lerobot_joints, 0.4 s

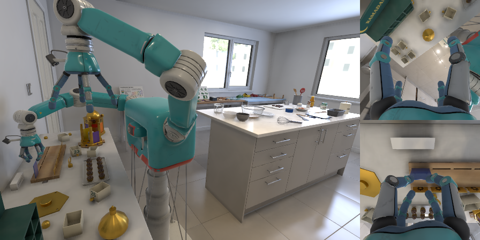R joints 94 45 -96 66 -72 77 -2, 578 -240 120, -2 0 -100, -78 -63 1, 37, tips 0 -25 123, 24 0 123, 0 25 123, -24 0 123. L joints 138 77 -95 88 -50 114 -47, 378 317 483, 0 0 -100, 0 -100 0, 126, tips 0 73 123, 73 0 123, 0 -73 123, -73 0 123. Torso joints 416. Base. Camera 433 845 577, -54 -80 -27, -83 55 4
{"right_j1.pos": 94.2, "right_j2.pos": 45.1, "right_j3.pos": -95.9, "right_j4.pos": 66.4, "right_j5.pos": -72.0, "right_j6.pos": 76.6, "right_j7.pos": -2.3, "right_grip.pos": 29, "right_thumb_x.pos": 0.0, "right_thumb_y.pos": -25.2, "right_thumb_z.pos": 122.9, "right_index_x.pos": 24.5, "right_index_y.pos": 0.0, "right_index_z.pos": 122.9, "right_middle_x.pos": 0.0, "right_middle_y.pos": 24.8, "right_middle_z.pos": 122.7, "right_ring_x.pos": -24.1, "right_ring_y.pos": 0.0, "right_ring_z.pos": 122.8, "left_j1.pos": 137.6, "left_j2.pos": 76.6, "left_j3.pos": -95.0, "left_j4.pos": 87.7, "left_j5.pos": -50.3, "left_j6.pos": 113.7, "left_j7.pos": -47.0, "left_grip.pos": 100, "left_thumb_x.pos": 0.0, "left_thumb_y.pos": 72.7, "left_thumb_z.pos": 123.1, "left_index_x.pos": 72.8, "left_index_y.pos": 0.0, "left_index_z.pos": 123.1, "left_middle_x.pos": 0.0, "left_middle_y.pos": -72.8, "left_middle_z.pos": 123.1, "left_ring_x.pos": -72.8, "left_ring_y.pos": 0.0, "left_ring_z.pos": 123.1, "t1.pos": 415.5, "forward.pos": 0.0, "left.pos": 0.0, "turn_left.pos": 0.0}

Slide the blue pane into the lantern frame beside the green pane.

{"right_j1.pos": 93.7, "right_j2.pos": 45.0, "right_j3.pos": -96.0, "right_j4.pos": 66.4, "right_j5.pos": -72.3, "right_j6.pos": 76.1, "right_j7.pos": -2.3, "right_grip.pos": 25, "right_thumb_x.pos": 0.0, "right_thumb_y.pos": -21.2, "right_thumb_z.pos": 122.9, "right_index_x.pos": 20.5, "right_index_y.pos": 0.0, "right_index_z.pos": 122.9, "right_middle_x.pos": 0.0, "right_middle_y.pos": 20.8, "right_middle_z.pos": 122.7, "right_ring_x.pos": -20.1, "right_ring_y.pos": 0.0, "right_ring_z.pos": 122.8, "left_j1.pos": 137.6, "left_j2.pos": 76.6, "left_j3.pos": -95.0, "left_j4.pos": 87.7, "left_j5.pos": -50.3, "left_j6.pos": 113.7, "left_j7.pos": -47.0, "left_grip.pos": 100, "left_thumb_x.pos": 0.0, "left_thumb_y.pos": 72.7, "left_thumb_z.pos": 123.1, "left_index_x.pos": 72.8, "left_index_y.pos": 0.0, "left_index_z.pos": 123.1, "left_middle_x.pos": 0.0, "left_middle_y.pos": -72.8, "left_middle_z.pos": 123.1, "left_ring_x.pos": -72.8, "left_ring_y.pos": 0.0, "left_ring_z.pos": 123.1, "t1.pos": 415.5, "forward.pos": 0.1, "left.pos": 0.0, "turn_left.pos": 0.0}
